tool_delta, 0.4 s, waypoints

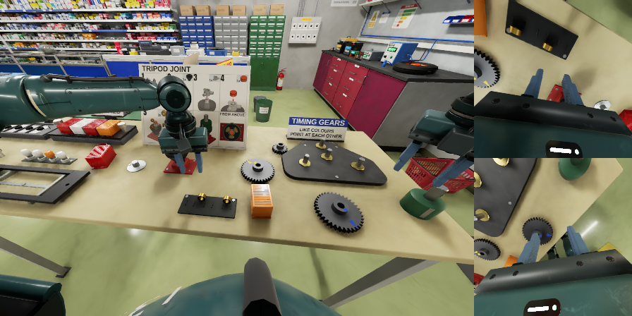R 395 241 247, 1 100 1, 70 0 -72, 55. L -132 313 337, -1 100 0, -100 -1 -9, 39. Base. Camera 420, 0 63 77, 100 0 0

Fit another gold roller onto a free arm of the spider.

R500500500 L534477538500500530500 B500500500
